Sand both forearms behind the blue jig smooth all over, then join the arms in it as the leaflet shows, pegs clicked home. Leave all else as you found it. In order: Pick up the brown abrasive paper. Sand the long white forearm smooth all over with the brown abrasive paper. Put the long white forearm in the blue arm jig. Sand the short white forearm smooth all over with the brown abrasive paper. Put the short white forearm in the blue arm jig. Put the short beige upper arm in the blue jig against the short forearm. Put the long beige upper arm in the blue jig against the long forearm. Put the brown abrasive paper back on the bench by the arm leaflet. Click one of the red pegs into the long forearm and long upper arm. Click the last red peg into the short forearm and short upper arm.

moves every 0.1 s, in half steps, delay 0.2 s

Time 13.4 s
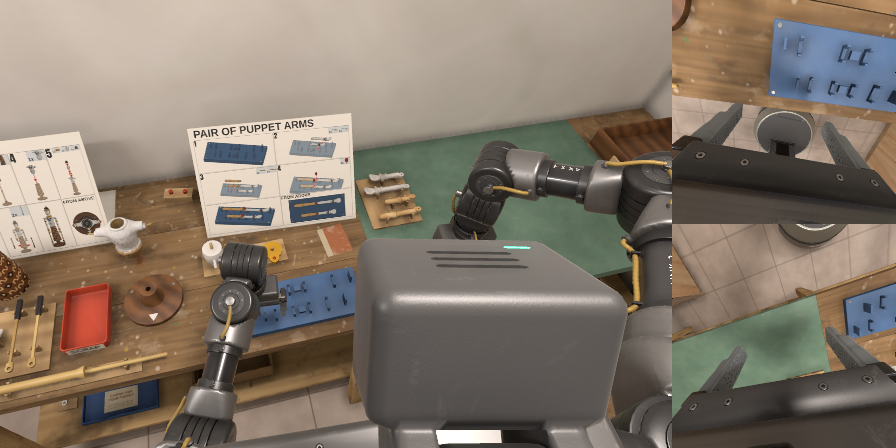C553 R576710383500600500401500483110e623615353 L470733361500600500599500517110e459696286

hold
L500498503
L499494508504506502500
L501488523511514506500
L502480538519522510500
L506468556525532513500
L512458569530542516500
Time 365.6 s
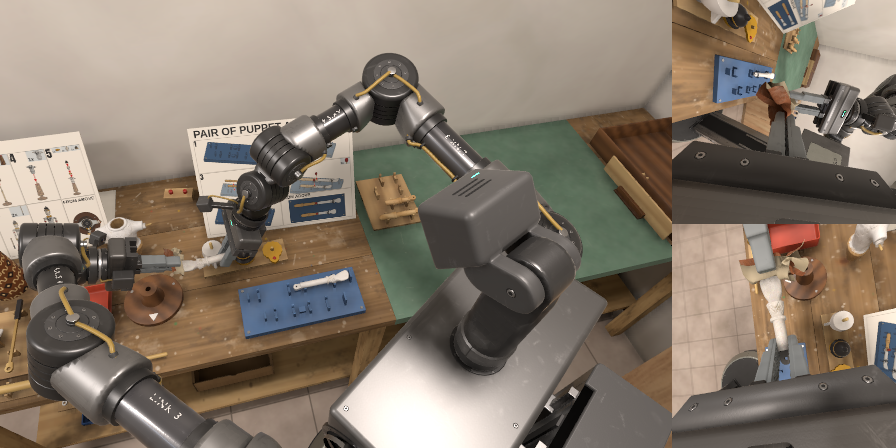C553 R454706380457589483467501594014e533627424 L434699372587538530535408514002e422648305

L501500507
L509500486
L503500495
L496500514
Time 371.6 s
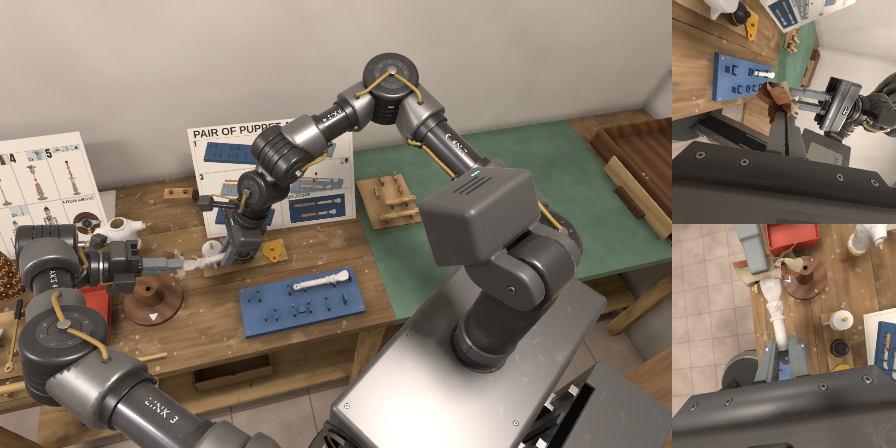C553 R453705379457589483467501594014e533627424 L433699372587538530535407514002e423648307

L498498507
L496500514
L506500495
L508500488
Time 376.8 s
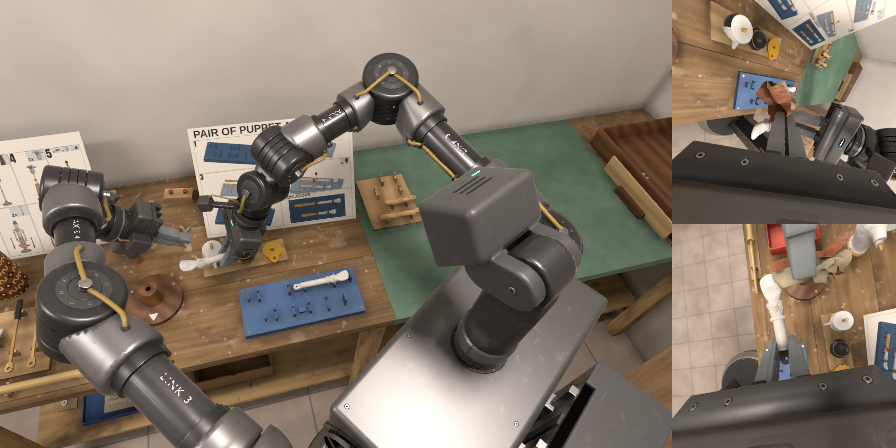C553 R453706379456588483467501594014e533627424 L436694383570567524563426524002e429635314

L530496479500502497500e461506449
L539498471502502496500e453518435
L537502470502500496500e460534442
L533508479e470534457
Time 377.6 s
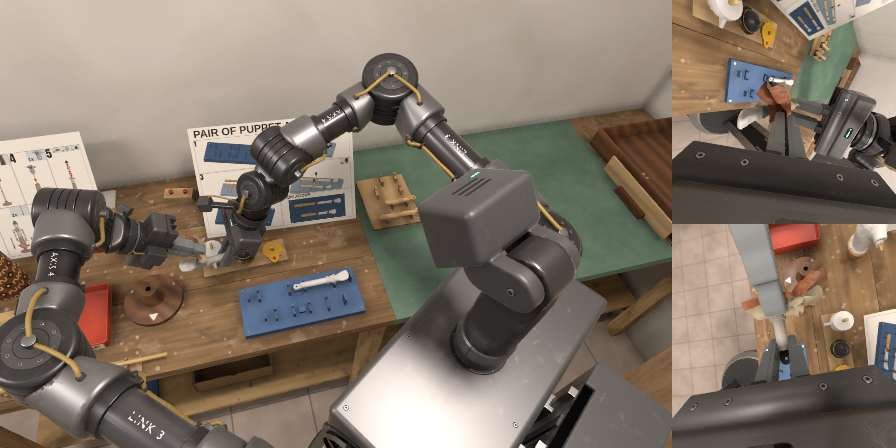C553 R453706379456588483467501594014e533627424 L446696377572565524561424522002e419642300

hold
hold
hold
L502500499
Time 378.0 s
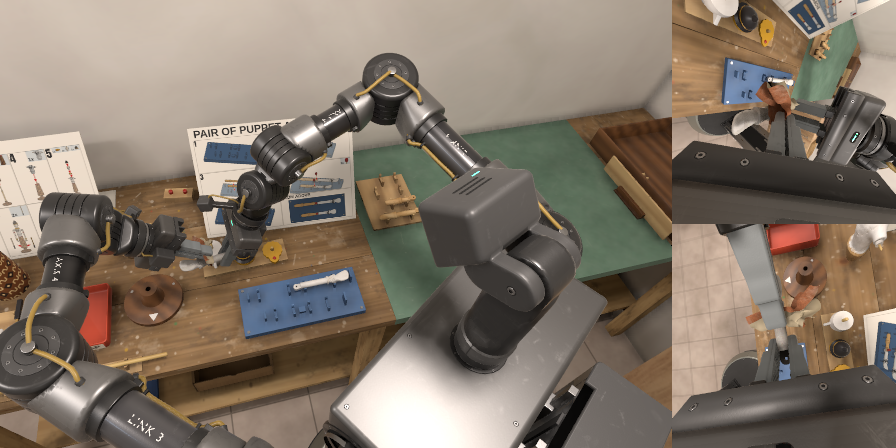C553 R453706379456588483467501594014e533627424 L448697378572565524561424522002e419643300

L503502492
L504502489
L498502507
L491500526
L500500506
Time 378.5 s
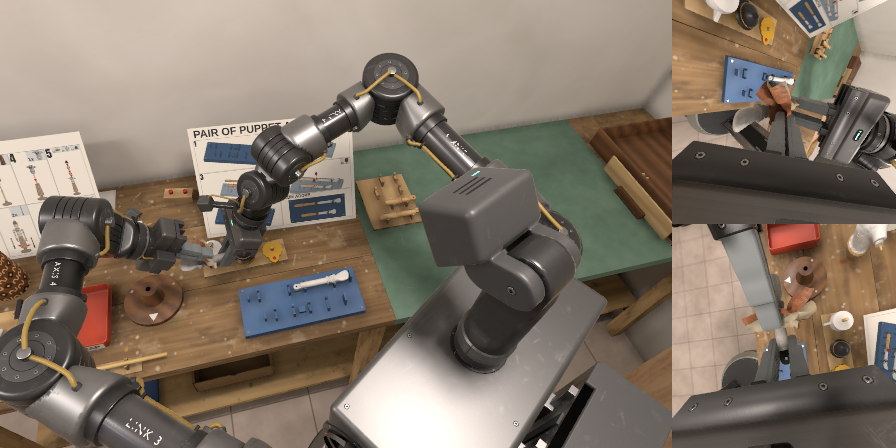C553 R453705379456588483467501594014e533627424 L448697377572565525561424522002e419644299

L510502475
L504502486
L490502516
L496502511
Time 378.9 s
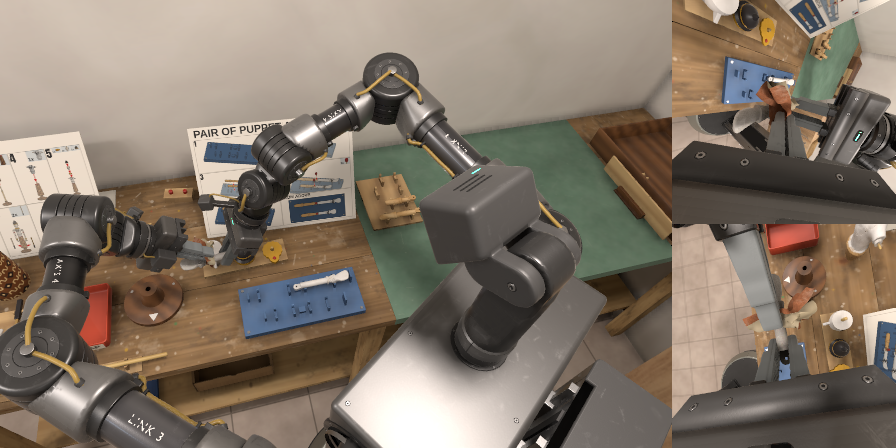C553 R453706380456588483467502594014e533627424 L448698376572565525561424522002e418645298

L512504484
L506504492
L490500516
L495500507
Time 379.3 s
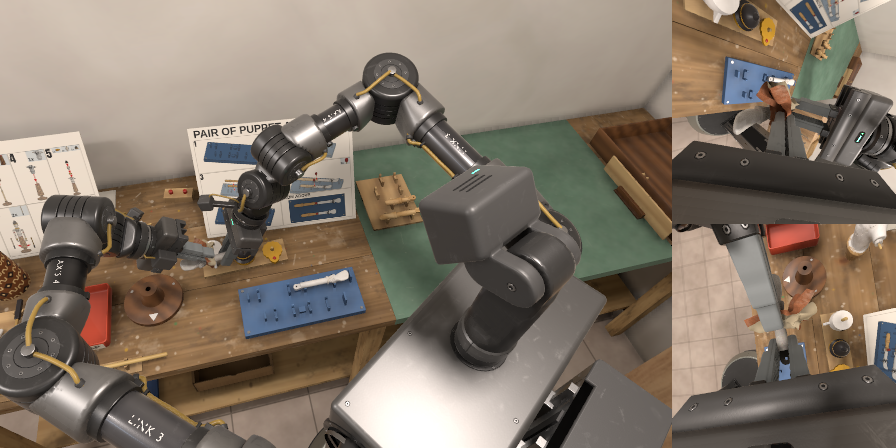C553 R454706380457588483467502594014e533628424 L449698377572565524561424522002e418645298

L508502482
L505504493
L492500518
L498502507
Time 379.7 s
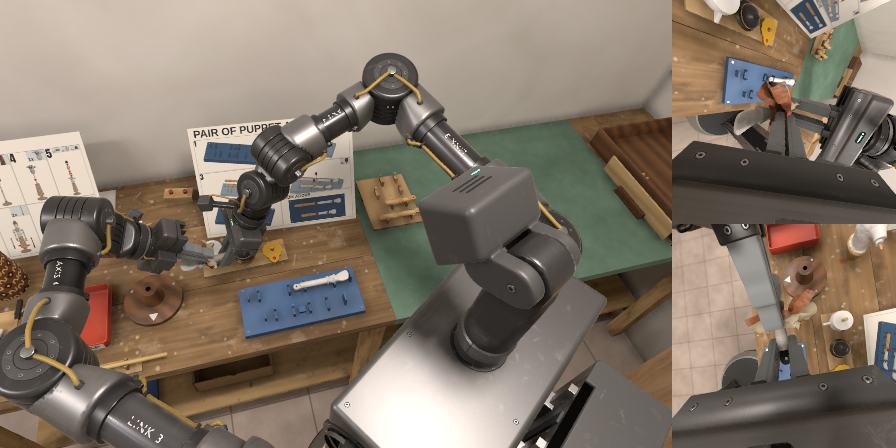C553 R453706380457588483467502594014e533627424 L448699377572565525561424522002e419646298

L510502481
L503502492
L492500518
L497502508
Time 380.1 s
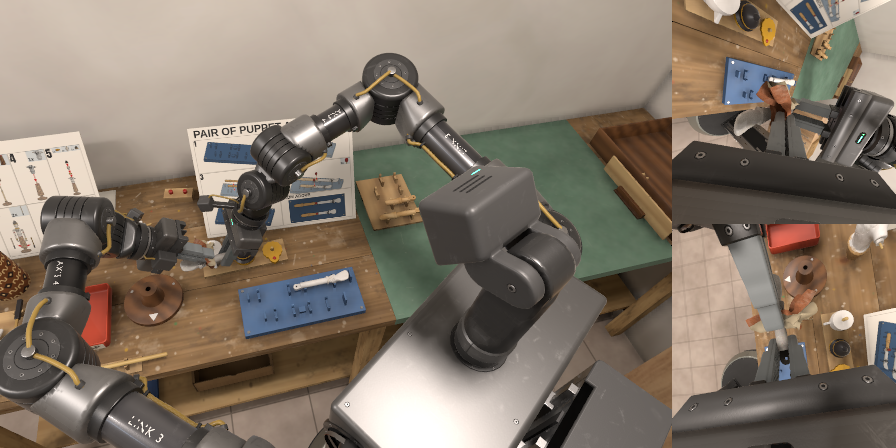C553 R453706380457589483467502594014e533627424 L448699377572565525561424522002e419646298

L511504482
L505502493
L492500518
L497500508
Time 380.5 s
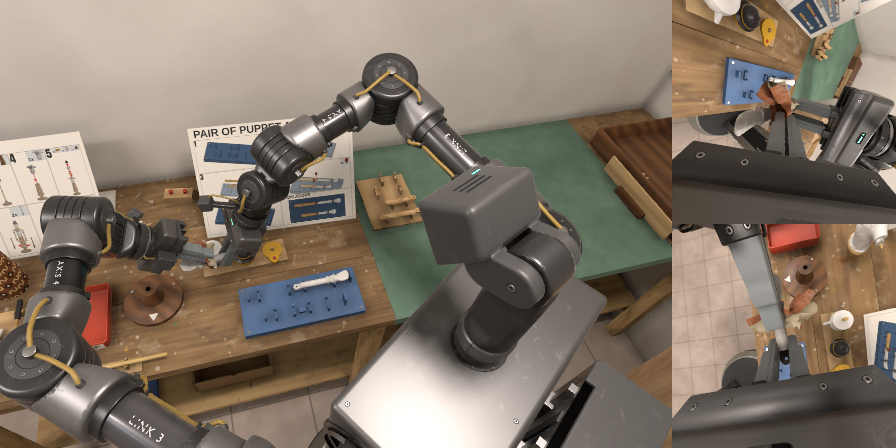C553 R454706380457589483467502594014e533628424 L448699377572565525561424522002e419647299

L511504482
L506502492
L492502518
L495500507
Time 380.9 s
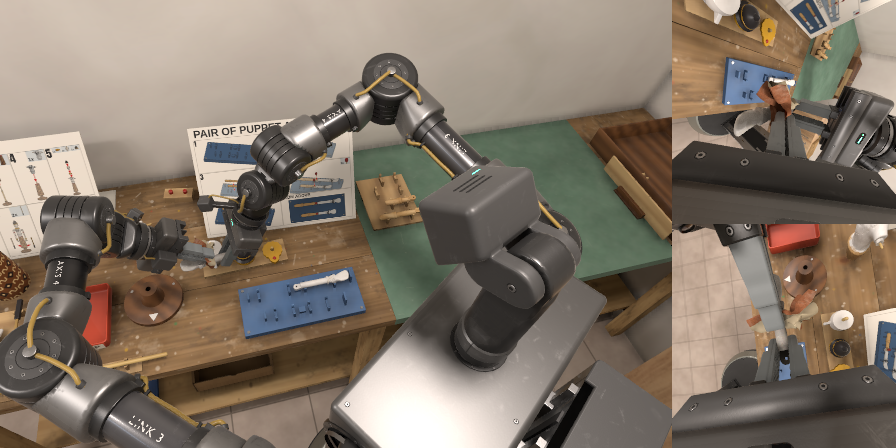C553 R454706380457589483467502594014e533628424 L449699377572565525561424522002e419647299

L510502481
L505502490
L492502518
L497502508
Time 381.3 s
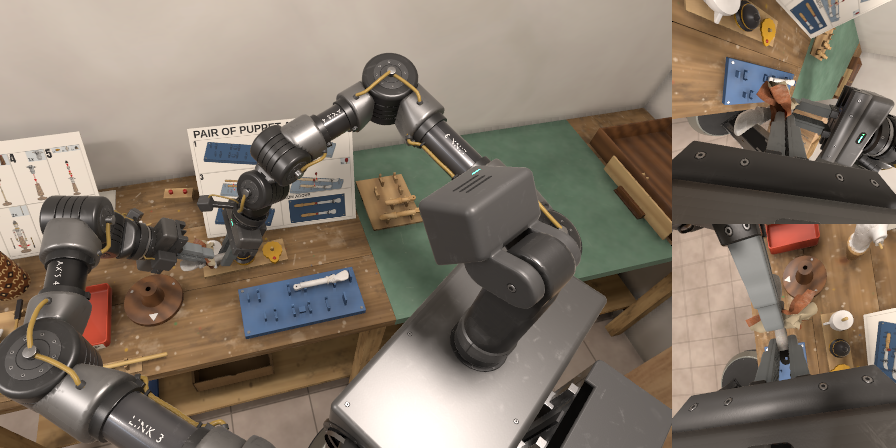C553 R453706380457589483467502594014e533628424 L448699377572565525561424522002e419647299

L511502482
L505502493
L492502518
L497502508
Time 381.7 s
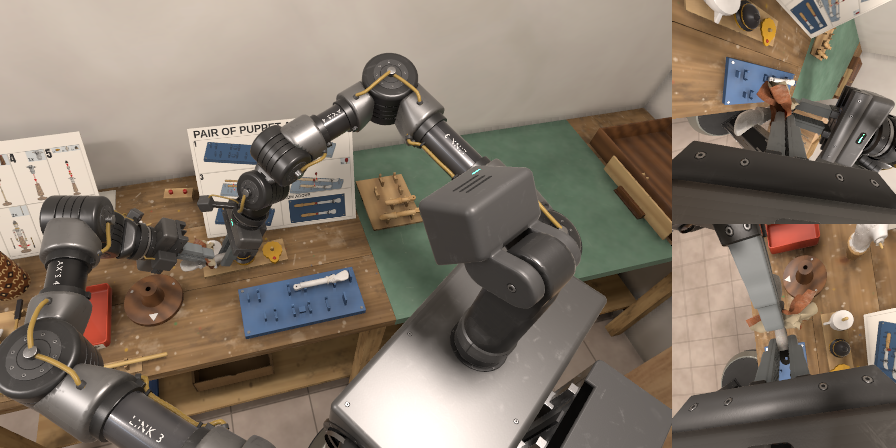C553 R454706380457589483467502594014e533628424 L448699377572565525561424522002e419647299

L511502482
L505502493
L492502518
L497502508
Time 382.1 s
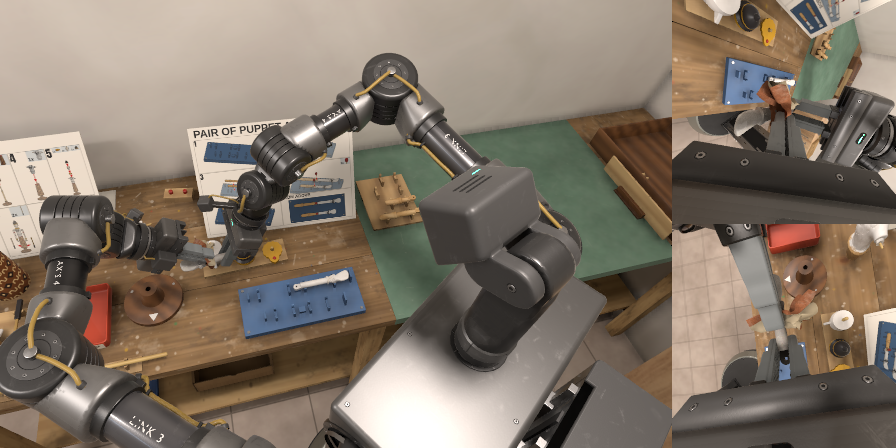C553 R454706380457589483467502594014e533627424 L448699377572565525561424522002e419648299

L511502482
L505502493
L492500518
L497502508
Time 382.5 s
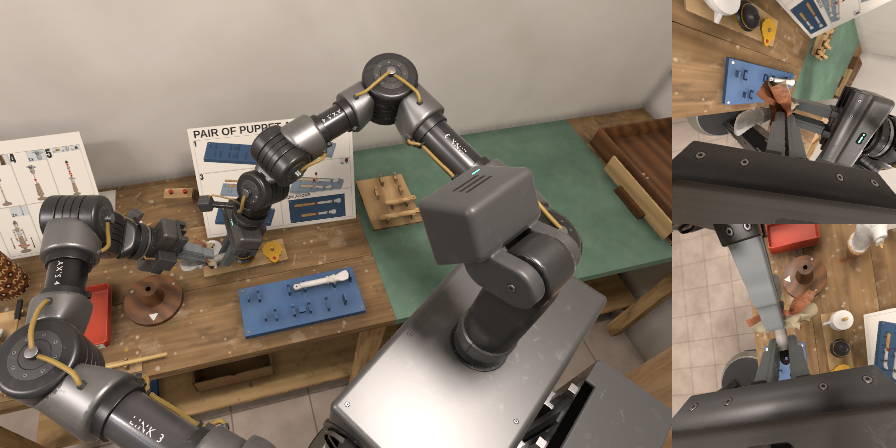C553 R453706380457589483467502594014e533628424 L448699377572565525561424522002e419648299

L510502481
L503502492
L492500518
L498502510
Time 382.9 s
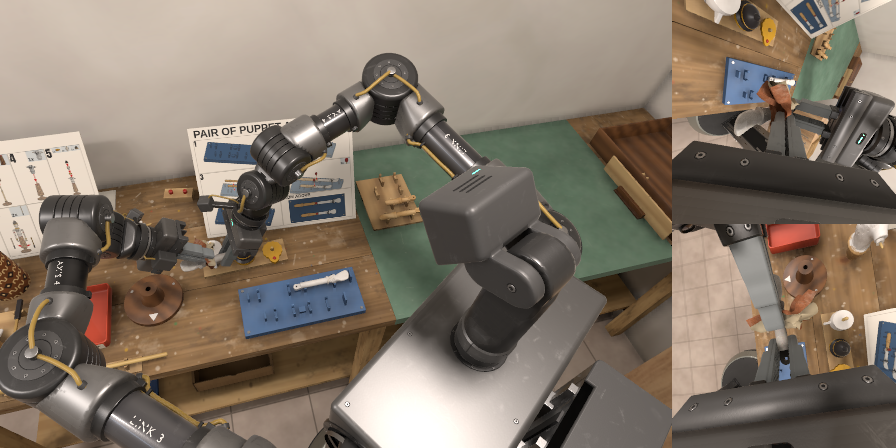C553 R453706380457589483467502594014e533627424 L448699377572565525561424522002e419648299

L511502482
L506502492
L492500518
L497502508
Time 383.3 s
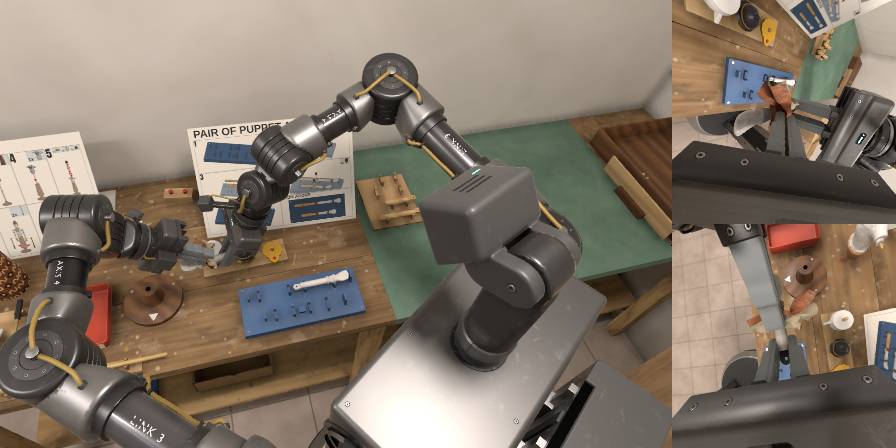C553 R453706380457589483467502594014e533627424 L449699377572565525561424522002e419648299

L511502479
L508502479
L497500500
L495502512
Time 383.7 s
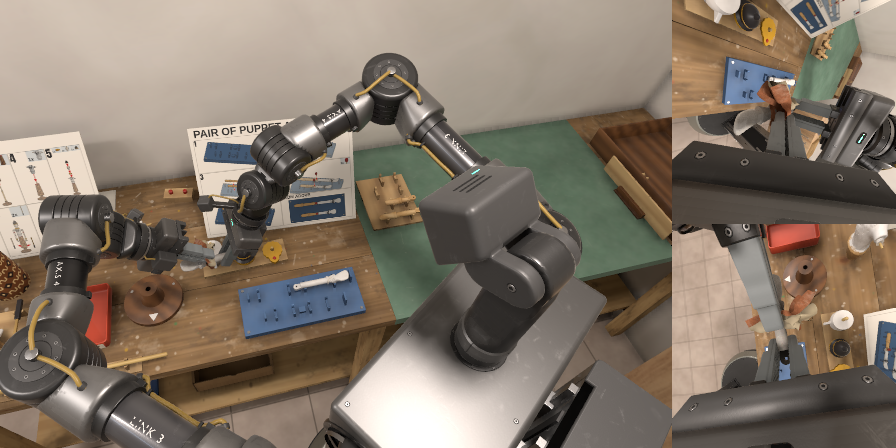C553 R454706380457589483466502594014e533627424 L449699376572565525561424522002e419649299

hold
hold
hold
hold
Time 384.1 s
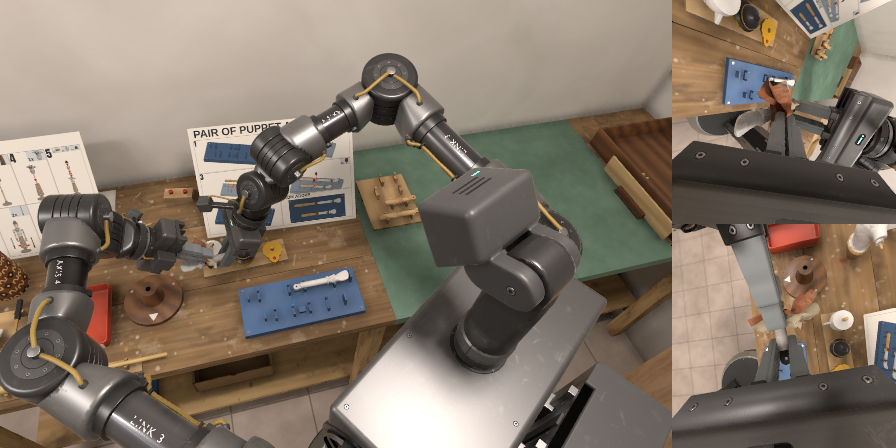C553 R453706380457589483467502594014e533627424 L448699378572565524561424522002e420648301

hold
hold
hold
hold
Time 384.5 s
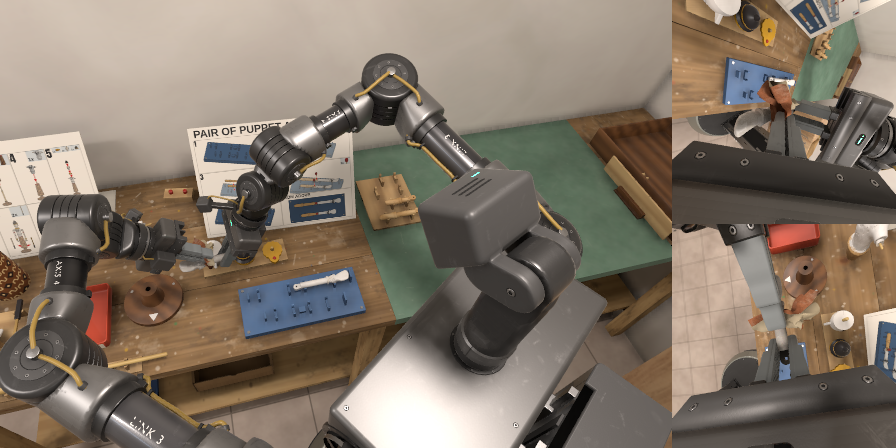C553 R453706379457589484467501594014e533627424 L448699378572565524561424522002e420648301

hold
hold
hold
hold
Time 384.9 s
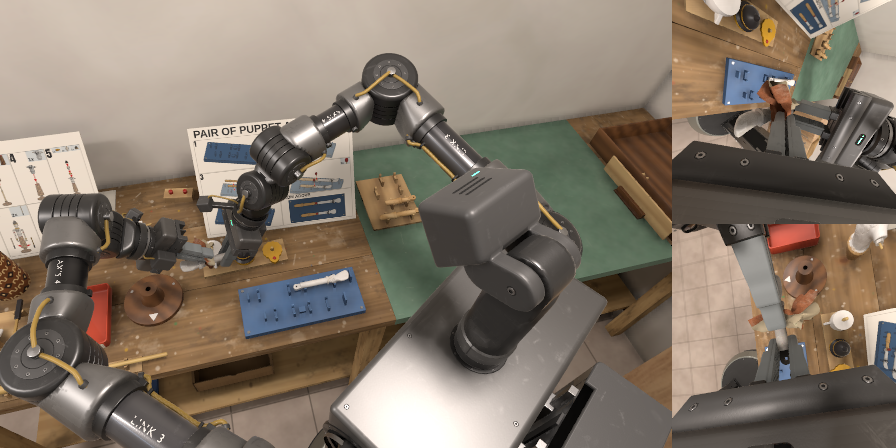C553 R453706379457589483467501594014e533627424 L448699378572565524561424522002e420648301

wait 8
L502502499
L508502493
L510502494
L506502513
L501500528
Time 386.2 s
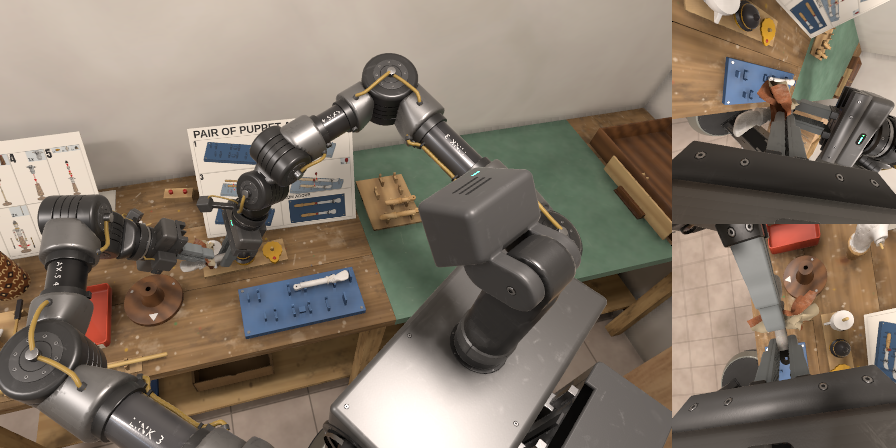C553 R453706379457589483466502594014e533627424 L449699377572565525561424522002e419649300

L511500506
L520502480
L508500493
L493500519
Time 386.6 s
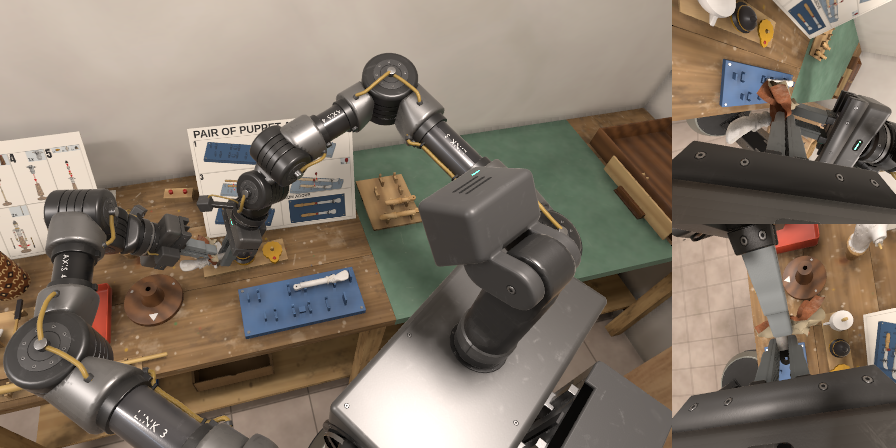C553 R454706380457589483467502594014e533627424 L451699378572565524561424522002e420649301

L500502506
L512504484
L503502495
L492500518
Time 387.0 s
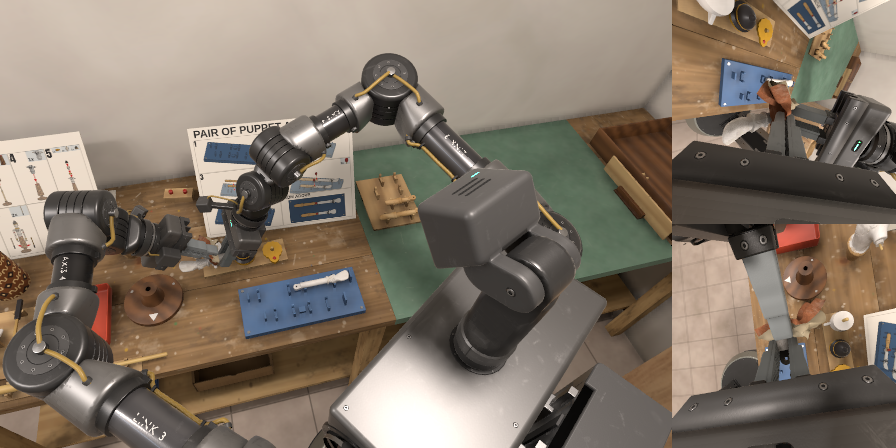C553 R454706380457589483467502594014e533628424 L451699378572565524561424522002e419650300

L498500504
L511502482
L505502496
L492502518
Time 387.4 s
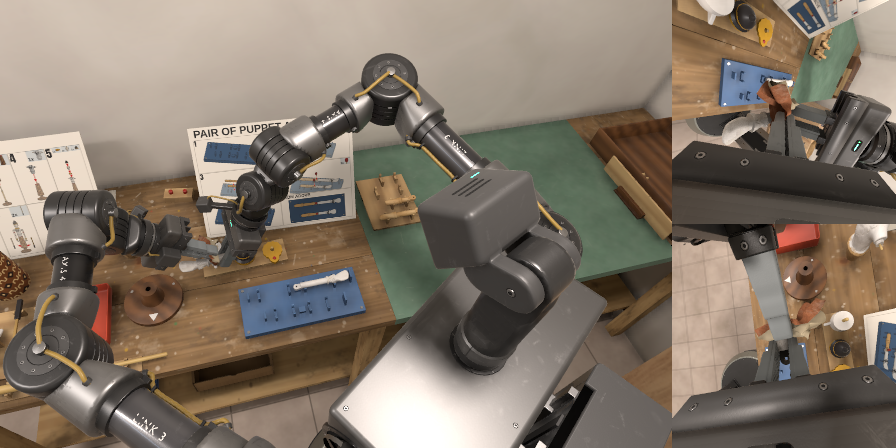C553 R453706380457589483467502594014e533627424 L451699378572565524561424522002e420650301

L498502504
L510502481
L503502497
L493500519
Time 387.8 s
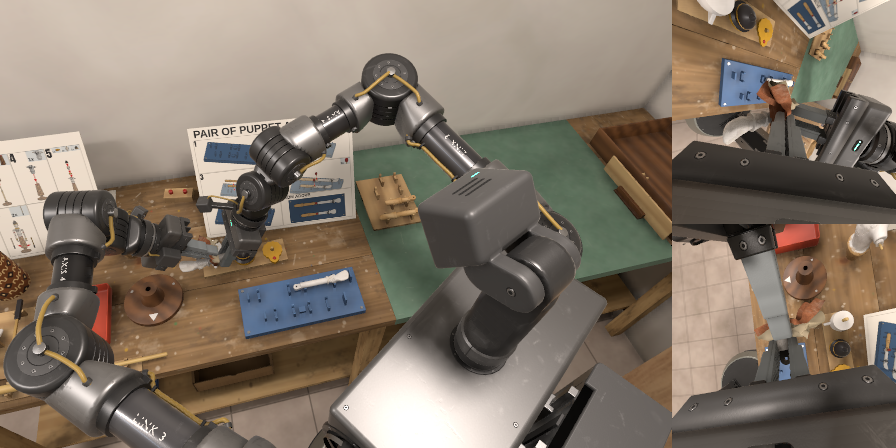C553 R453706380457589483467502594014e533627424 L451699378572565524561424522002e420650301

L500502506
L510502481
L502502496
L492500518
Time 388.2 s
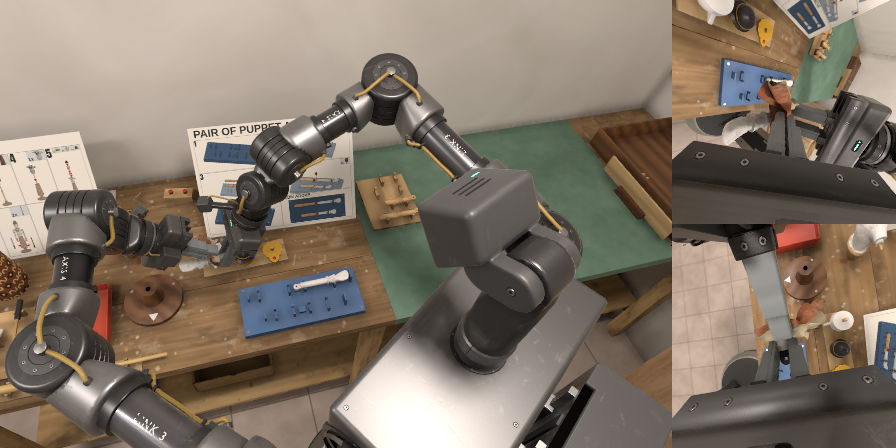C553 R453706380457589483467502594014e533627424 L451699378572565524561424522002e420651301

L498502504
L511502482
L503502497
L493502519
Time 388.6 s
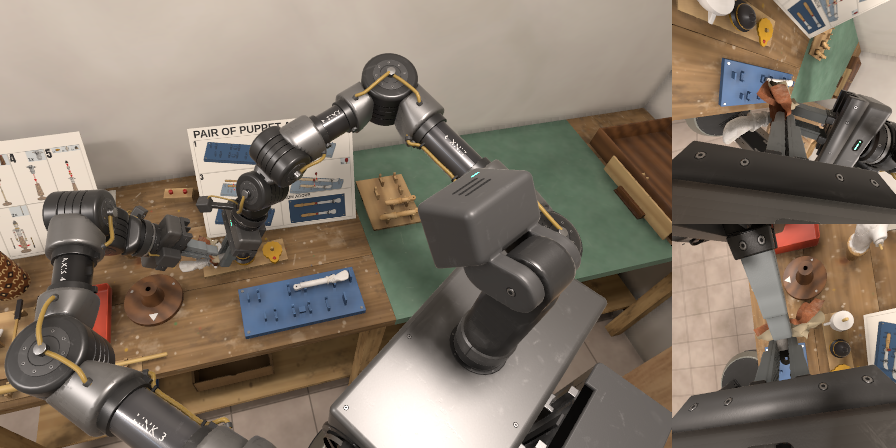C553 R453706380457589483467502594014e533627424 L451699378572565524561424522002e420651301

L498502504
L510502481
L502502496
L493502519
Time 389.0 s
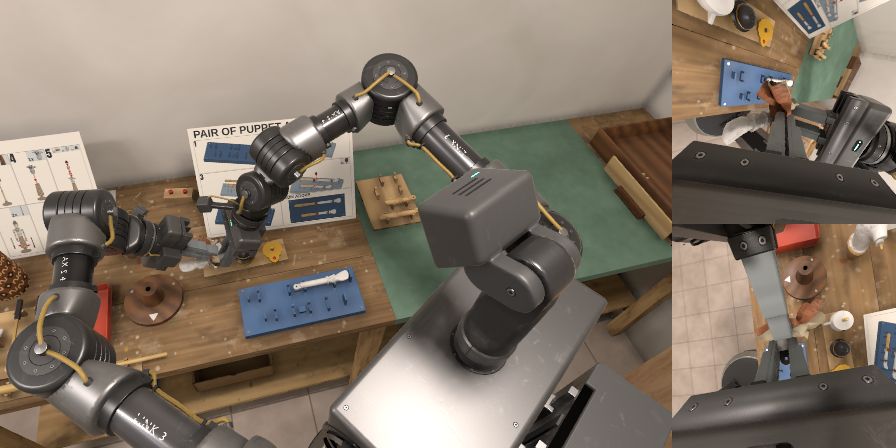C553 R453706380457589483467502594014e533627424 L451699378572565524561424522002e420651301

L500500506
L511502482
L503502495
L492502518
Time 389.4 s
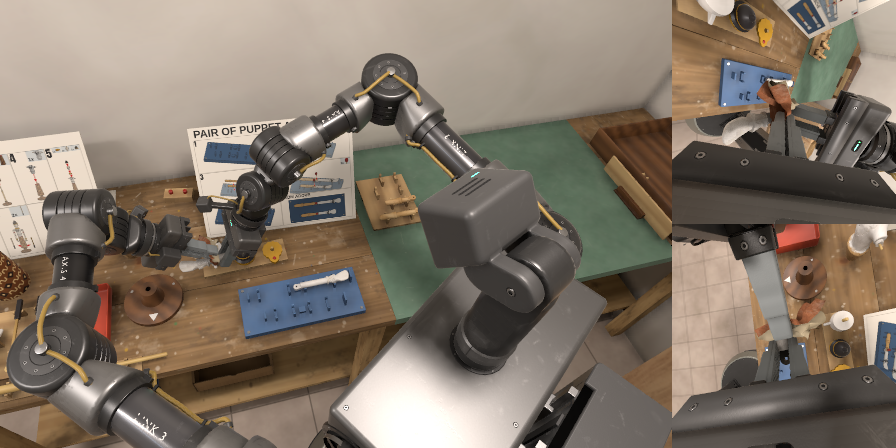C553 R453706380457589483467502594014e533627424 L451699378572565524561424522002e420651301

L498500504
L511502482
L505502496
L492502518
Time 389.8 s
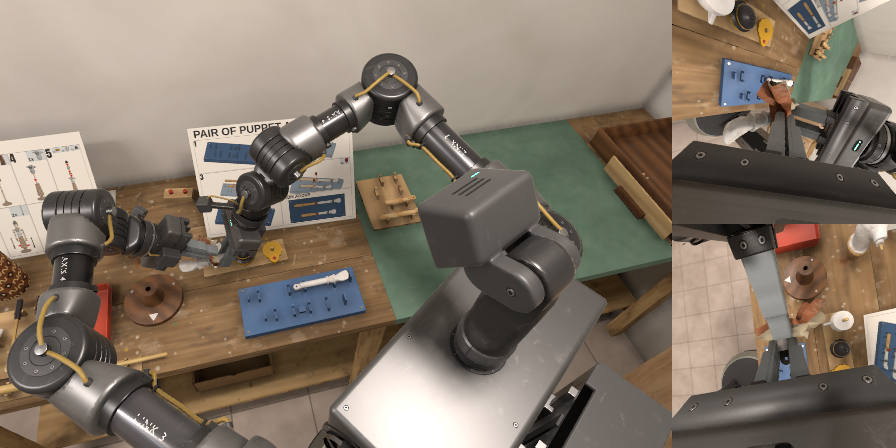C553 R453706380457589483467502594014e532627424 L451699378572565524561424522002e420651301

L498500504
L510502484
L503502497
L493500519
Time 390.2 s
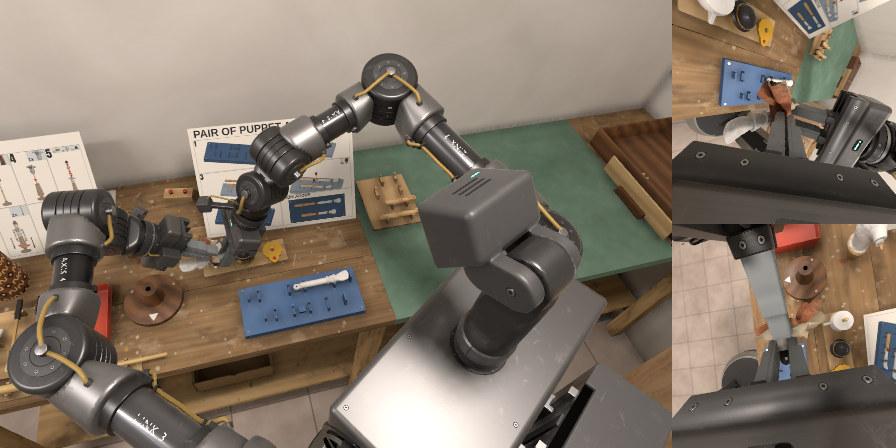C553 R453706380457589483467502594014e533627424 L451699378572565524561424522002e420652301

L498500504
L511502482
L502502496
L490500519
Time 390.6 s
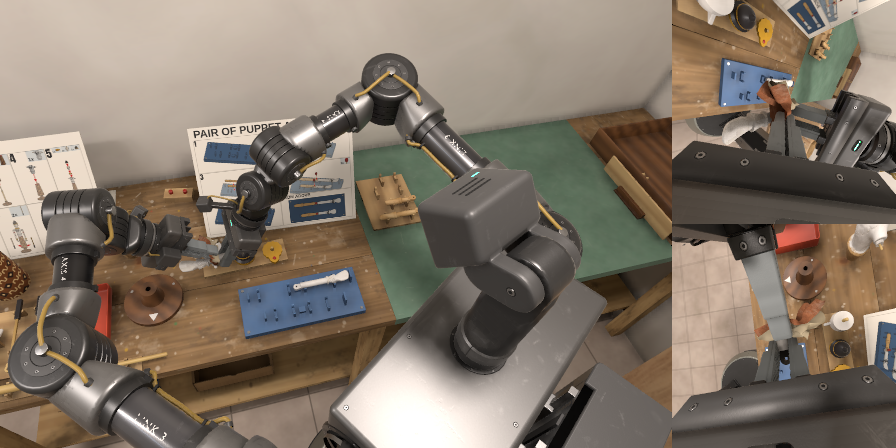C553 R453706380457589483467502594014e533627424 L451699378572565524561424522002e420652301

L498500504
L511502482
L505502496
L492500521
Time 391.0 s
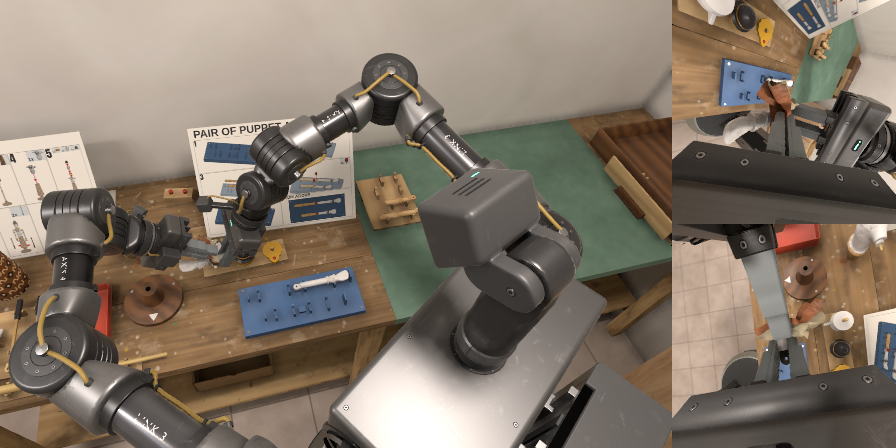C553 R453706380457589483467502594014e533627424 L451699378572565524561424522002e420652301

L498502504
L511502479
L508502482
L497500503
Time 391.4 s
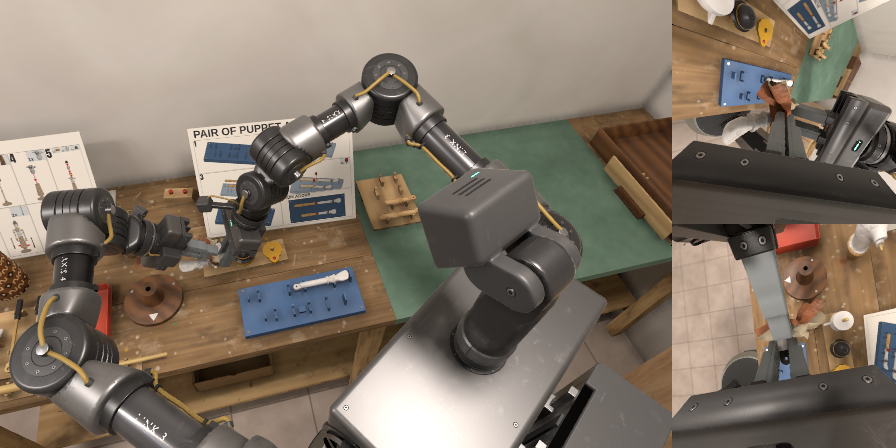C553 R454706380457589483467502594014e533628424 L451699378572565524561424522002e420652301

hold
hold
L502502506
hold
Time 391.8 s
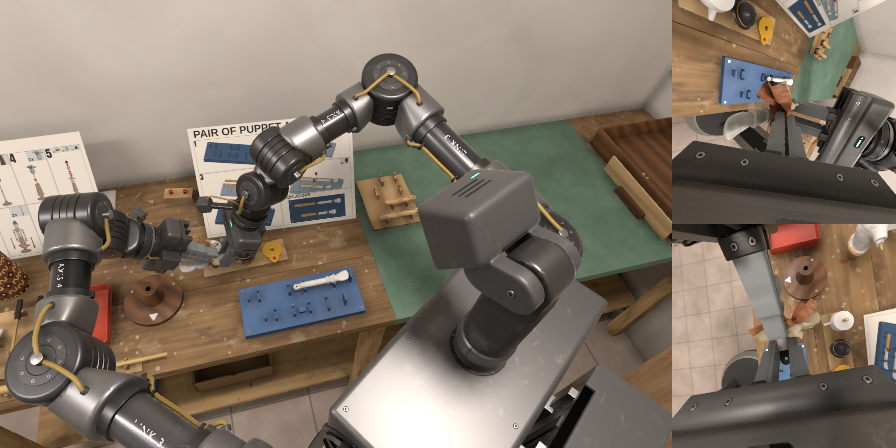C553 R453706380457589484467501594014e533627424 L450699378572565524561424522002e421652303

hold
hold
hold
hold
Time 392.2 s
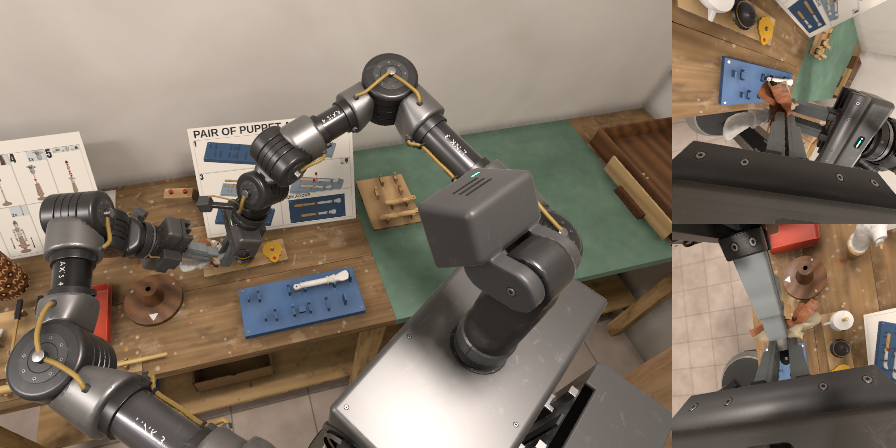C553 R453706379457589484467501594014e533627424 L450699378572565524561424522002e421652303

hold
hold
hold
hold
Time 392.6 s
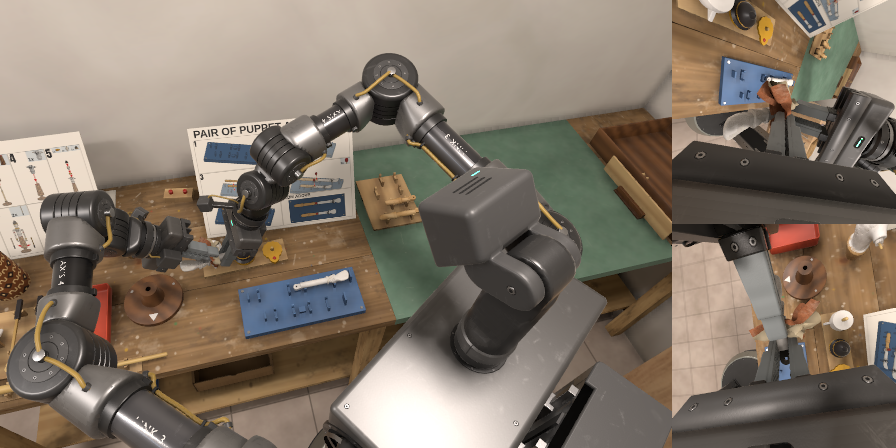C553 R453706379457589483467501594014e533627424 L451699378572565524561424522002e421652303

hold
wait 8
L500498503
L498482501e499482498
R498496501497502503500 L494464500503500503500e495464491
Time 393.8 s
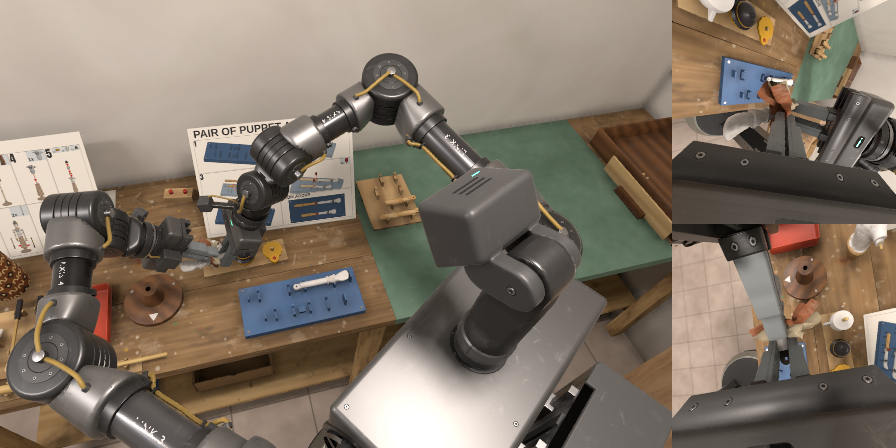C553 R453706379457589483467501594014e533627424 L450699378572565524561424522002e421652303

R492486509485510508500 L483450502516506512500e490444474
R483474514472520514500 L470448505532516525500e483434462
R476462524457530521500 L467450511549528534500e484440458
R467450529449534526500 L465444520561540537500e491446468
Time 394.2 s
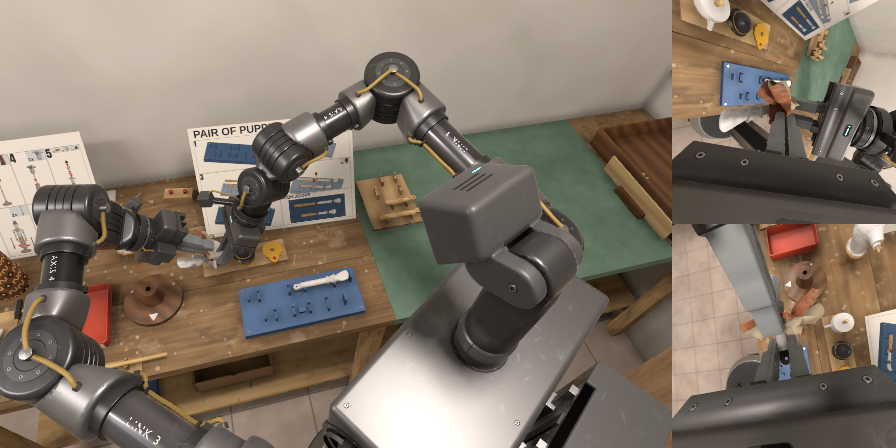C553 R452703381452585479472508596014e536630428 L447691379568568528568427512002e419643299

R465448533446538529500 L466450525566550533500e501452486
R465448533447538528500 L467454526565556526500
R470454529452534524500 L474464525556554515500
R474462525460528521500 L483474523545548509500
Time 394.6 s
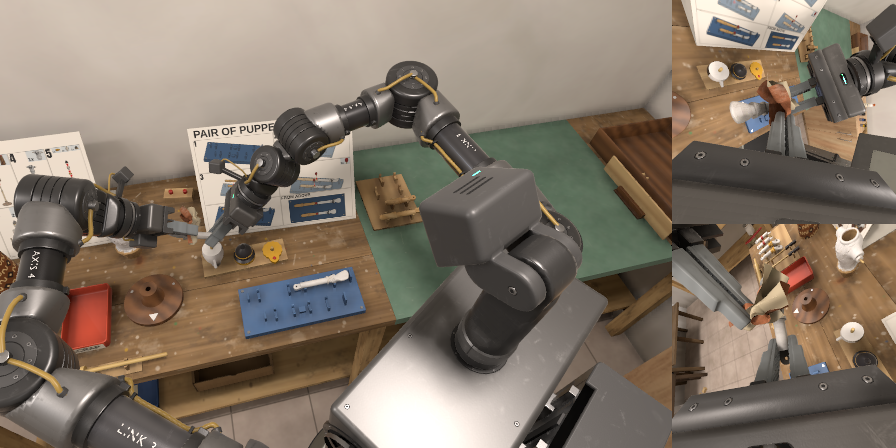C553 R445693386431565467492538592014e548641437 L441681383563568536577449462002e419632296

R483478514475516514500 L497498524527530503500
L505516524513514502500
R499498498 L509520516
L504510507
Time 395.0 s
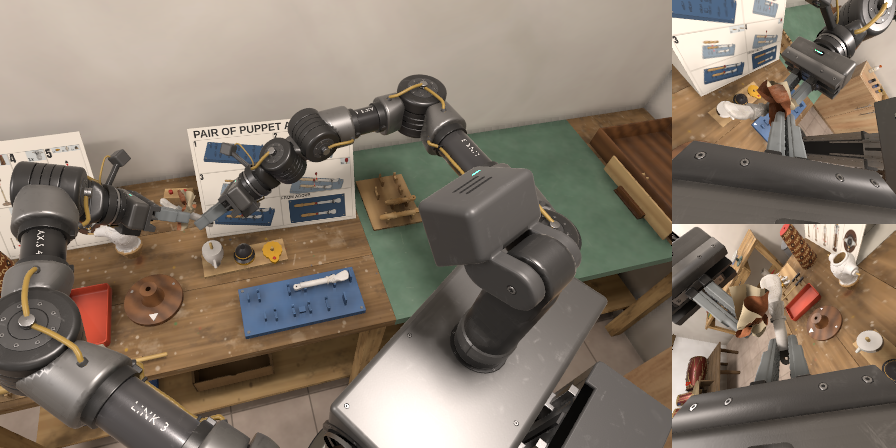C553 R442688390421551465499555583014e553649440 L439680388569563535567463435002e423630303

hold
hold
hold
hold
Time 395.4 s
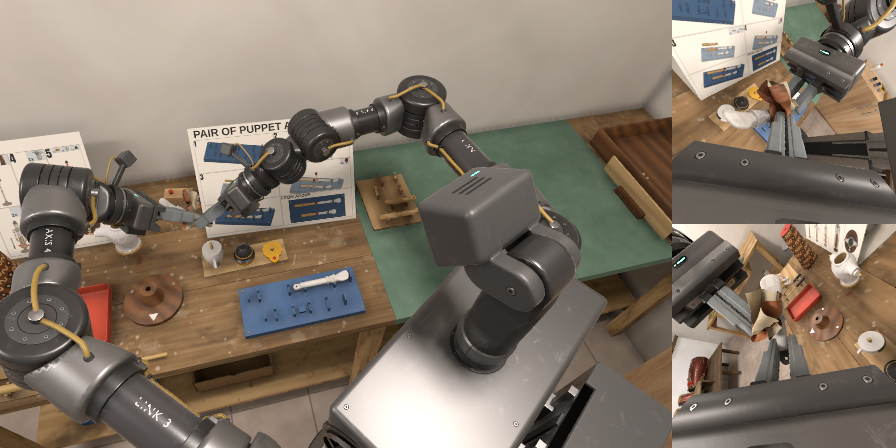C553 R441688390421551465498555584014e553649440 L440681389569563535567463435002e423631304

hold
L499504496
L496508493
L500504500
L506488516
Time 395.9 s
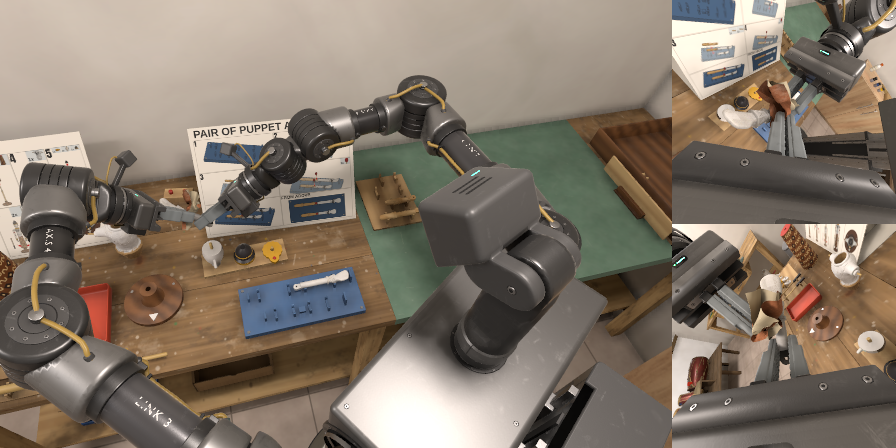C553 R441688390421551465498555584014e553649440 L440681388569563535567463435002e423631303

L506490516
L498510494
L494516487
L500496503
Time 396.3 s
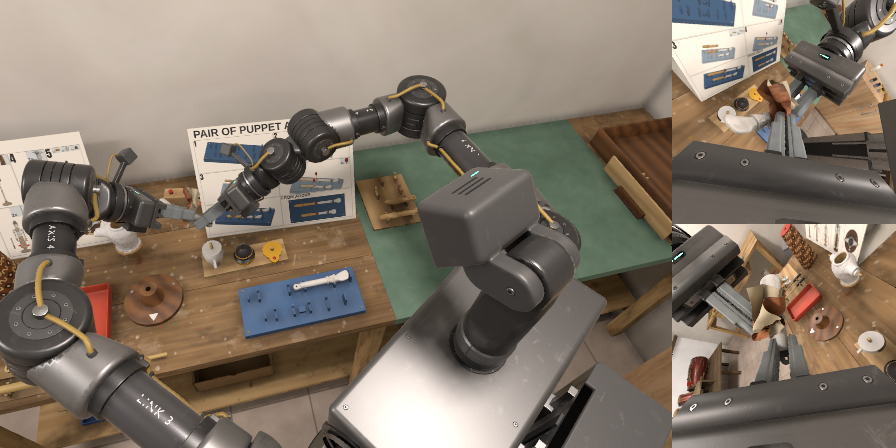C553 R442688390421551465498555584014e553649440 L440680390569563535567463435002e424631305

hold
L502506496
L499514490
L502496506
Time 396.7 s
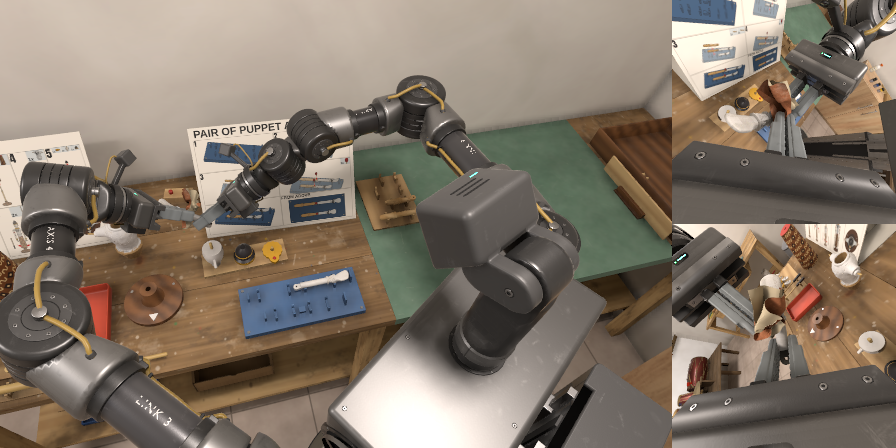C553 R441688390421551465499555584014e553649440 L440681390569563535567463435002e424631305

L503488513
L499508496
L499514490
L504494507
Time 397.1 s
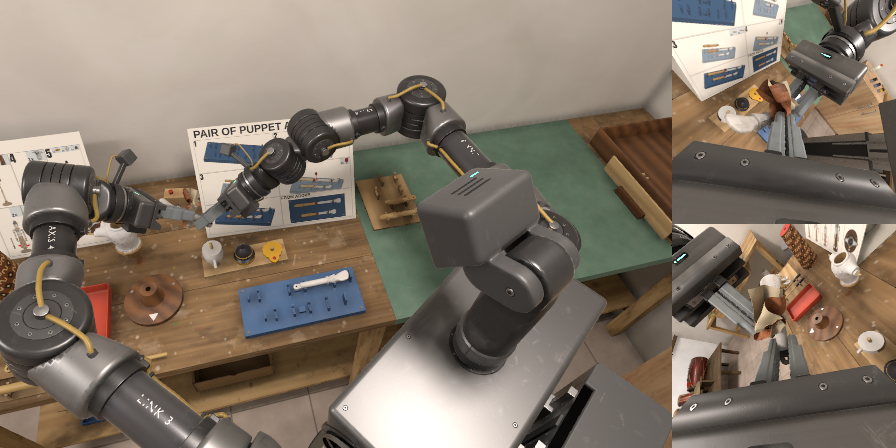C553 R441689390422551465499555584014e553649440 L440681390569563535567463435002e424631305

L503488513
L499508496
L499514490
L504496507
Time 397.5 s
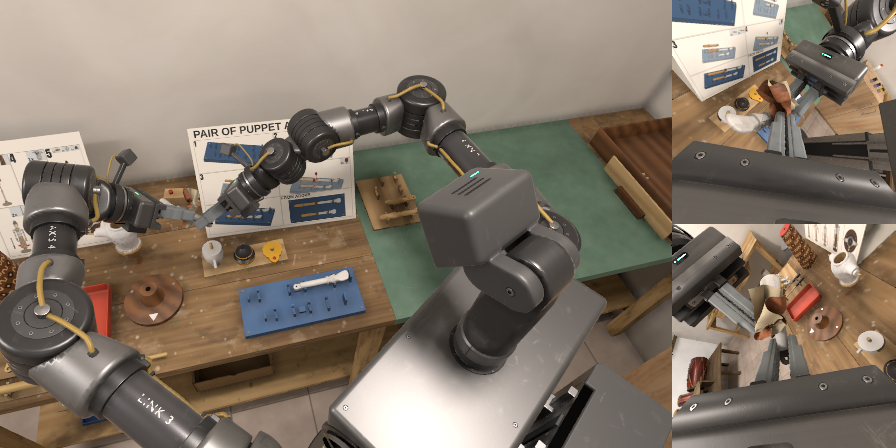C553 R441689390422551465499555584014e553649440 L440681390569563535567463435002e424631305

L505488512
L499508496
L499514490
L504496507
